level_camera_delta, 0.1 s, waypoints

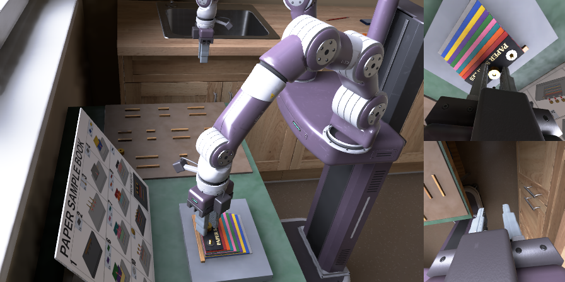R 18 613 1387, 0 100 -1, -19 1 98, 32. L 47 686 616, 0 100 -1, -72 -1 -70, 26. Base. Camera 1555, 5 59 81, 100 -8 0

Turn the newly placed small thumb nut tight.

R499501501500500501500 L500500500500476500474 B501500500
